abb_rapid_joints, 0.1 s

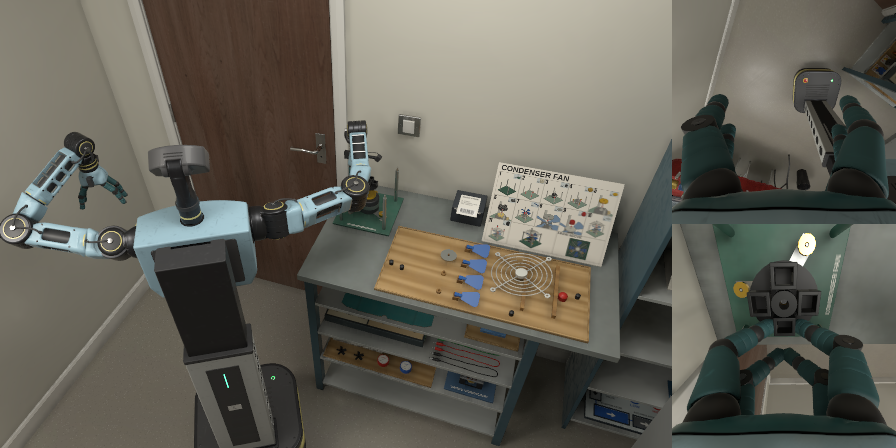R joints 72 76 -61 69 -99 101 20, 447 -573 160, -3 -2 -100, -87 49 2, 16, tips 19 -15 131, 19 17 131, -19 5 130, -19 -6 130. L joints 127 80 -93 121 -65 115 -43, 339 321 314, 0 0 -100, 0 -100 0, 112, tips 19 66 131, 19 -66 131, -19 -66 131, -19 66 131. Torso joints 733. Base. Camera -1145 -244 1457, 72 -10 -69, -18 -98 -4
T_ROB_R: MoveAbsJ [72.1,76.2,-61.0,69.3,-99.4,100.9,20.4], vmax, fine, tool0;
T_ROB_R: g_MoveTo 15.9;
T_ROB_R: Set_thumb [18.8,-15.4,130.6];
T_ROB_R: Set_index [18.6,16.7,130.8];
T_ROB_R: Set_middle [-18.6,4.9,130.5];
T_ROB_R: Set_ring [-18.6,-5.9,130.1];
T_ROB_L: MoveAbsJ [127.4,79.8,-93.1,121.1,-65.4,114.8,-43.5], vmax, fine, tool0;
T_ROB_L: g_MoveTo 111.7;
T_ROB_L: Set_thumb [18.6,66.1,131.1];
T_ROB_L: Set_index [18.6,-66.1,131.0];
T_ROB_L: Set_middle [-18.6,-66.1,131.0];
T_ROB_L: Set_ring [-18.6,66.1,131.0];
Set_torso [732.9];
Set_base [0.0,0.0,0.0];

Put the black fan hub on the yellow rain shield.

T_ROB_R: MoveAbsJ [71.5,76.3,-61.2,69.5,-99.2,100.2,20.5], vmax, fine, tool0;
T_ROB_R: g_MoveTo 1.0;
T_ROB_R: Set_thumb [18.8,-3.6,126.3];
T_ROB_R: Set_index [18.6,-2.6,122.9];
T_ROB_R: Set_middle [-18.6,-11.5,121.7];
T_ROB_R: Set_ring [-18.6,10.9,121.3];
Set_base [0.1,0.0,0.0];
